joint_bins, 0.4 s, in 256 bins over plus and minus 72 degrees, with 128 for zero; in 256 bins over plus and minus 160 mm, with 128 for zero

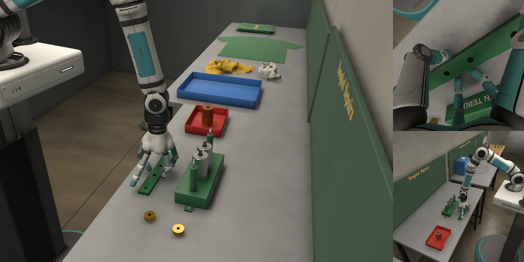R joints -23 52 114 -1 13 17, 460 169 18, -1 -1 -100, 99 12 -1, 48, tips 0 -32 146, 113 -37 129, 19 25 147, -19 26 147, -112 -36 130. Torso joints 855. Base. Camera 909 -592 676, -33 80 -50, 92 40 3

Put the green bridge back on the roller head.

128 129 127 128 127 129 69 128 130 128 128 128 128 127 127 128 130 126 128 129 128 128 128 128 128 128
